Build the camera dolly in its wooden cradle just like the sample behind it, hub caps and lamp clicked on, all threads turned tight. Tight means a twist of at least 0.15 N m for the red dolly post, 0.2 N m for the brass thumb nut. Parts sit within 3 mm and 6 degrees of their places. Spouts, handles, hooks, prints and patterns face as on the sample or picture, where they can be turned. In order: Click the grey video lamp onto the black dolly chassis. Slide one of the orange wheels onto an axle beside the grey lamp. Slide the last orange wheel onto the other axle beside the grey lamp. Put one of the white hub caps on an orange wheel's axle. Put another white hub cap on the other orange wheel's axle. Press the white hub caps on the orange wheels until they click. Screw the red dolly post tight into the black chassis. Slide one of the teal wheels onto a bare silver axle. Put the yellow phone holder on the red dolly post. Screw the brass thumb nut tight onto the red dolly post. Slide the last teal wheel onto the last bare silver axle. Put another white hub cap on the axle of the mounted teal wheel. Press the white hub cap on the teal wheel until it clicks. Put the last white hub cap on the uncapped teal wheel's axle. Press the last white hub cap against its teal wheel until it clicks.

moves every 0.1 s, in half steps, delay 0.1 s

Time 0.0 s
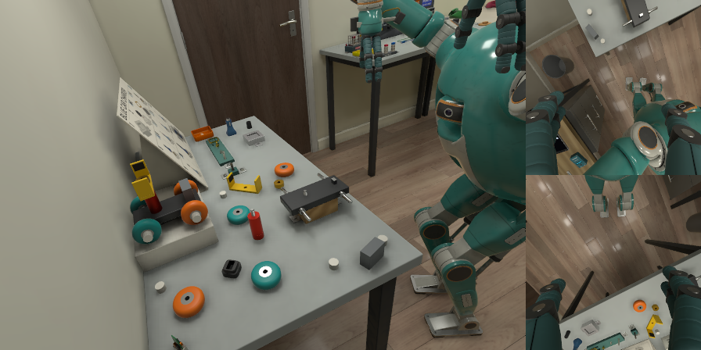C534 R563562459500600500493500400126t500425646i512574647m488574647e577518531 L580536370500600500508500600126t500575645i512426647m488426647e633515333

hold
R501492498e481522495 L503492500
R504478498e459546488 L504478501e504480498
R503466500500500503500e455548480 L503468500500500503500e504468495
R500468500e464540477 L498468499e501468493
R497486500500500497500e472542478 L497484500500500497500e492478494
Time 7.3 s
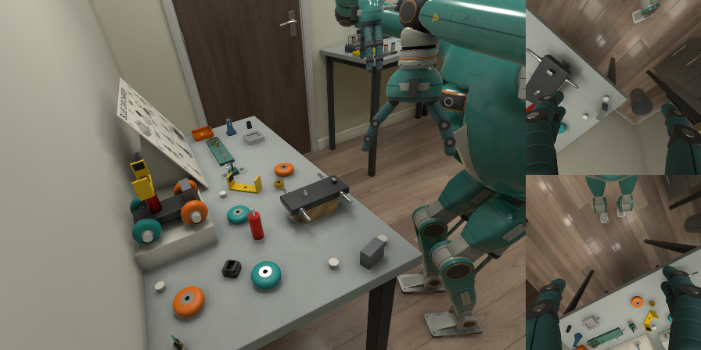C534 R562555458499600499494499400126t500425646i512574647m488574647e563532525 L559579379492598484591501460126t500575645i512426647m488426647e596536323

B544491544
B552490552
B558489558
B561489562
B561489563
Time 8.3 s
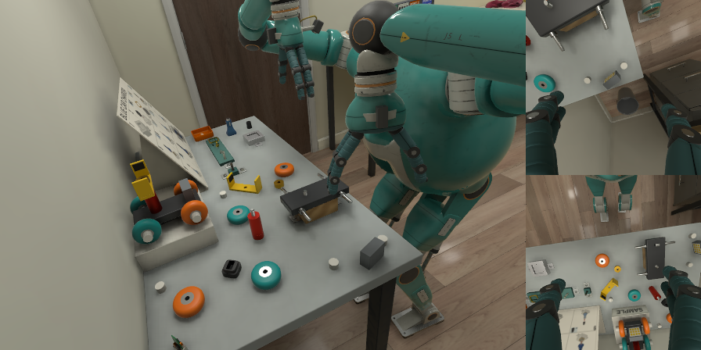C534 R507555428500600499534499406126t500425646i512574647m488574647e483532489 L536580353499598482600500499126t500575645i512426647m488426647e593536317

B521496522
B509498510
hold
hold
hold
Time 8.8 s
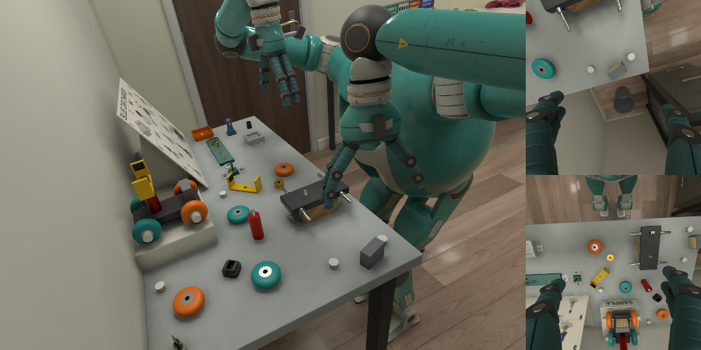C534 R500555419500600500541499409126t500425646i512574647m488574647e471532479 L534580347501598483600500506126t500575645i512426647m488426647e593536315

hold
hold
hold
hold
L500504500500504500500t500493500i500507500m500507500
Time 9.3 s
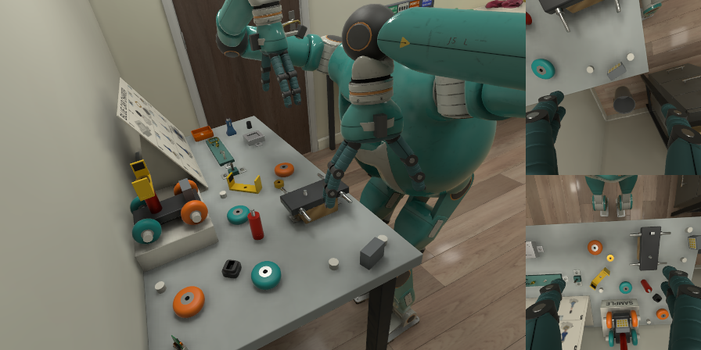C534 R500555420500600499540499409126t500425646i512574647m488574647e471532479 L534579348501598482600500506126t500575645i512426647m488426647e593536315

L500508500503508500500t500488500i500512500m500512500
L502516501503516500500t500489500i500512500m500512500
L504522501503524500500t500491500i500511500m500511500
L504526501506528499500t500493500i500511500m500511500
L504530501508532499500t500494500i500511500m500511500
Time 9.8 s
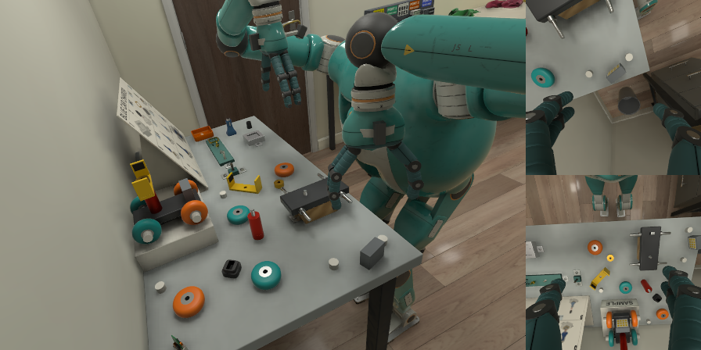C534 R500555420500600499540499409126t500425646i512574647m488574647e471532479 L534583348499599484600500494106t500563646i512440647m488440647e596536315

L503532500507534498500t500494500i500511500m500511500
L503532500506534499500t500494500i500511500m500511500
L503532502506534499500t500493500i500511500m500511500
L503532502507534498500t500492500i500511500m500511500
L502532501505534496500t500491500i500512500m500512500
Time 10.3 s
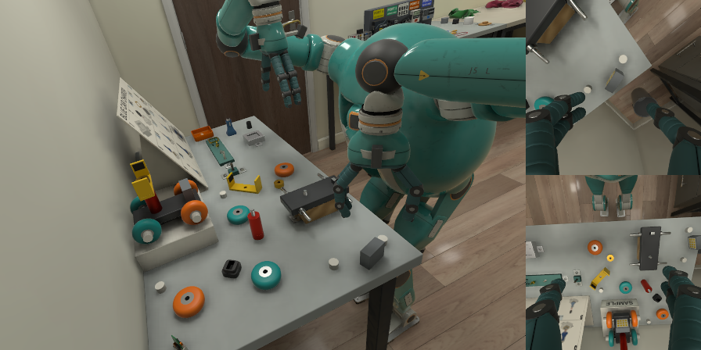C534 R500555420500600499540499409126t500425646i512574647m488574647e471532479 L535591348496600491593500463080t500553646i512456647m488456647e601538315

L503532500505534496500t500491500i500512500m500512500
L503532500505534496500t500491500i500511500m500511500
L502532501505532496500t500491500i500506500m500506500
L500528500504530495500t500489500i500505500m500505500
L500524500504526495500t500488500
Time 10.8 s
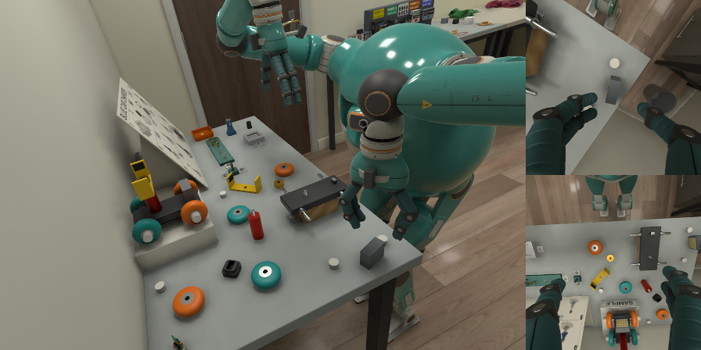C534 R500555420500600499540499409126t500425646i512574647m488574647e471532479 L536600349498600498576500435052t500540646i512471647m488471647e603539315

L500518500502518497500t500496499i500505499m500505499
L500510500501510498500t500487496i500511497m500511497
Lt500497500i500499500m500499500
L500502500500502500500i500497501m500497501
hold
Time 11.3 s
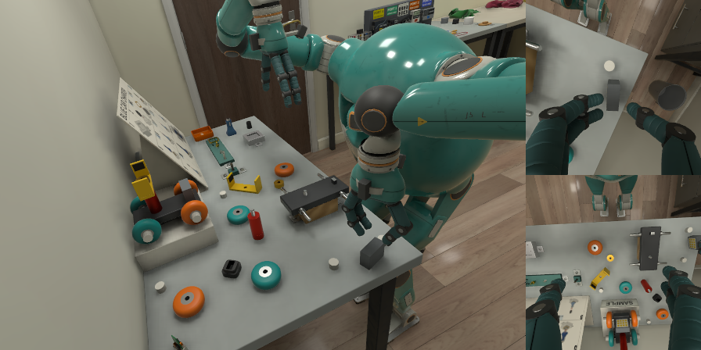C534 R500555420500600499540499409126t500425646i512574647m488574647e471532479 L536604349500600500566500424029t500525644i512479645m488479645e602540315

Lt500501500
Li500499500m500499500
L500502500
L499508502
L499516502502500501500
L498522499
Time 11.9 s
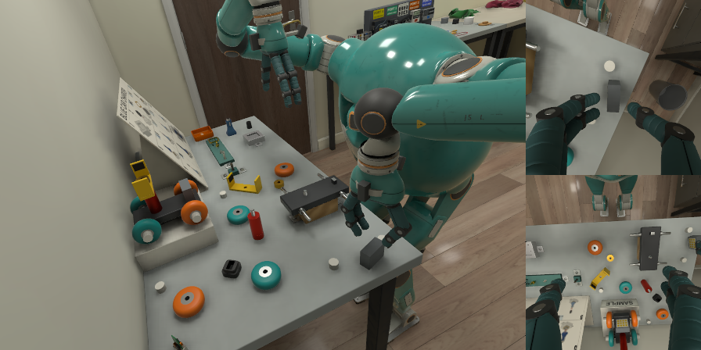C534 R500555420500600499540499409126t500425646i512574647m488574647e471532479 L536606349500600500565500424037t500528645i512474647m488474647e601541315

L498526499
L497528500
L500526500
L500522500
L500514500
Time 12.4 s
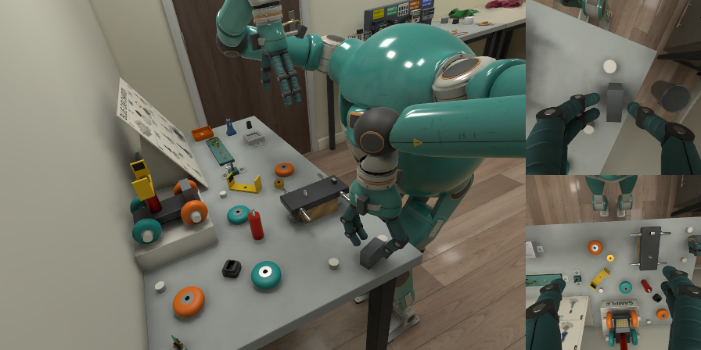C534 R500555420500600499540499409126t500425646i512574647m488574647e471532479 L535613349500600500565500424037t500528645i512474647m488474647e600543314

L500510500
hold
hold
hold
Rt500508500i500492500m500492500 Lt500492500i500509500m500509500
Rt500512500i500488500m500488500 Lt500489500i500512500m500512500
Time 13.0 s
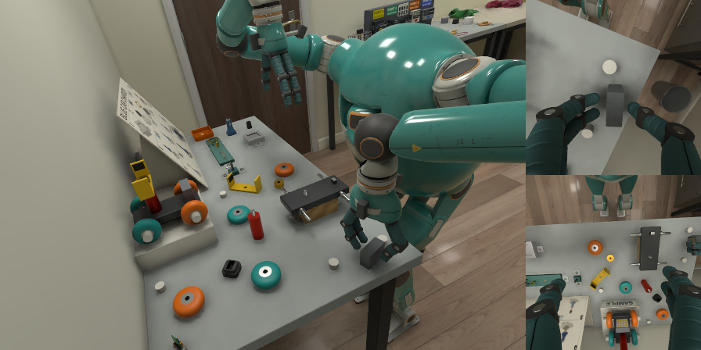C534 R500555420500600499540499409126t500425646i512573647m488573647e471532479 L535615349500600500565500424037t500527645i512474647m488474647e600543314

Rt500511500i500489500m500489500 Lt500491500i500508500m500508500
Rt500509499i500490499m500490499 Lt500492498i500507498m500507498
Rt500507500i500489500m500489500 Lt500482492i500515494m500515494
Rt500506500i500489500m500489500 Lt500474486i500521490m500521490
Rt500506500i500488500m500488500 Lt500475487i500520491m500520491
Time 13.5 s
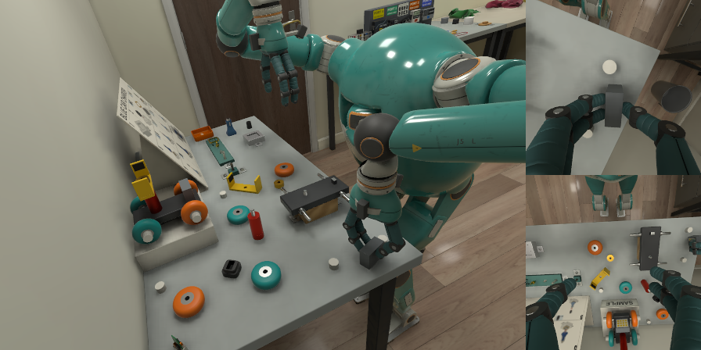C534 R500555420500600499540499409097t500441646i512555647m488555647e471532479 L535615349500600500565500424016t500517645i512484646m488484646e600543314

Rt500507500i500491500m500491500 Lt500475487i500521491m500521491
Rt500507500i500496500m500496500 Lt500473486i500522490m500522490
Rt500508500i500497500m500497500 Li500523490m500523490
Rt500499500i500497500m500497500
Rt500511500i500487499m500487499
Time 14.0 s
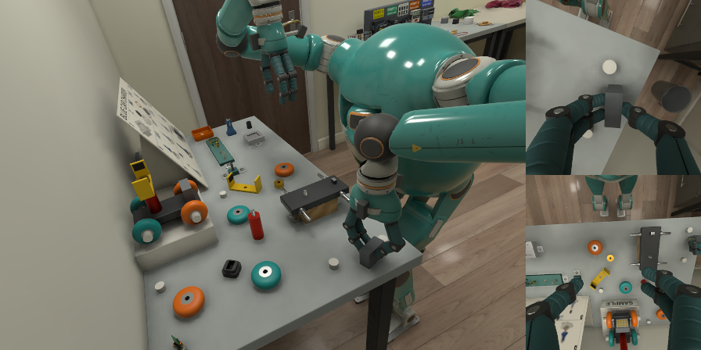C534 R500555420500600499540499409077t500451646i512545647m488545647e471532479 L535615349500600500565500424015t500517644i512484646m488485646e600543314

Rt500503500i500499500m500499500
Rt500505500i500498500m500498500
R499506502t500499499i500506500m500506500 L500498500
R498516506e495500514 L500492500
R497534513499500502500e492498529 L499484502500504500500
